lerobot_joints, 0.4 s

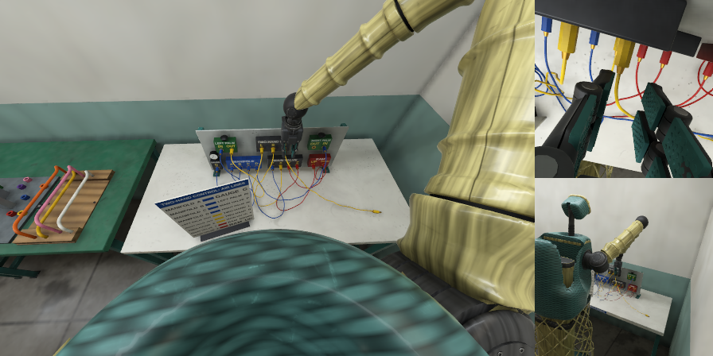R joints 133 24 21 117 -63 -35 64, 659 -201 272, 3 0 -100, -16 -99 -1, 30. Torso joints 828. Base. Head -10 55. Camera 122 -12 866, 56 -10 -82, -17 -99 0
{"j1.pos": 133.0, "j2.pos": 24.2, "j3.pos": 21.0, "j4.pos": 117.0, "j5.pos": -63.3, "j6.pos": -35.4, "j7.pos": 63.8, "grip.pos": 27, "t1.pos": 828.3, "forward.pos": 0.0, "left.pos": 0.0, "turn_left.pos": 0.0, "pan.pos": -9.7, "tilt.pos": 55.1}

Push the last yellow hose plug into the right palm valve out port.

{"j1.pos": 140.2, "j2.pos": 27.3, "j3.pos": 12.1, "j4.pos": 123.7, "j5.pos": -65.0, "j6.pos": -32.3, "j7.pos": 74.9, "grip.pos": 27, "t1.pos": 828.1, "forward.pos": 0.1, "left.pos": 0.0, "turn_left.pos": 0.0, "pan.pos": -9.7, "tilt.pos": 55.1}
